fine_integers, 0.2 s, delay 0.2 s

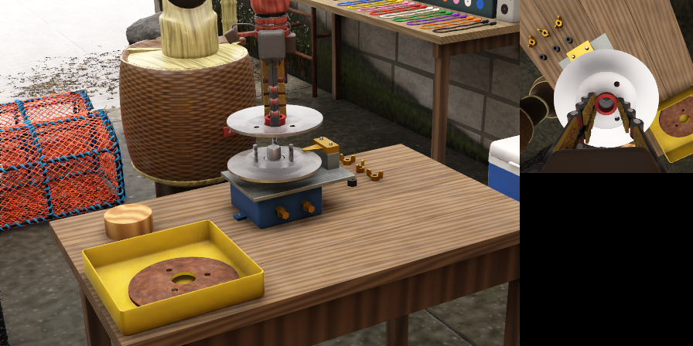R 648 -230 221, 1 0 -100, 74 -67 1, 41. Base. Camera 1846 -1271 727, -71 59 -37, 65 76 -4
64814,-23031,22054,28722,12656,145,4075,0,0,0

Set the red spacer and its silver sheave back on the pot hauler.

64332,-23608,20244,28827,12432,89,3157,-5,5,0
